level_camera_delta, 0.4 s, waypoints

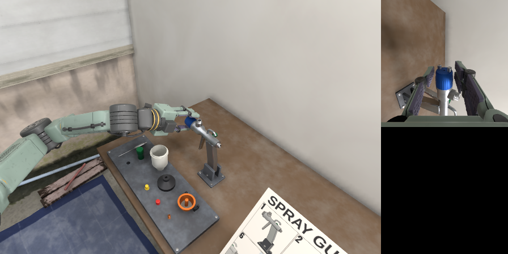R 16 478 566, 69 46 56, 36 -89 29, 46. Base. Camera 1466, 3 67 74, 100 -5 0

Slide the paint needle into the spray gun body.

R470486487502504509500 B500500500
